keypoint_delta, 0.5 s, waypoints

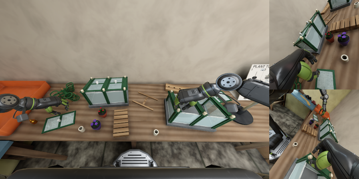R 246 431 245, -1 100 0, -99 -1 14, 12, tips 15 27 124, 15 66 126, 6 43 73, -10 40 65, -22 40 59. L -450 509 269, 0 100 0, -65 0 -76, 29, tips 15 -25 124, 24 -69 126, 6 -69 125, -10 -40 66, -21 -39 60. Base. Head 0 49. Camera 651, 0 75 66, 100 0 0

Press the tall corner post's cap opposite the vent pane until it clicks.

R500500500491499501509499499t499505500i501492500m500500500r500500501l501499501 L500500500503500504497500497t500500500m500500500r500501500l500500500 B500500500
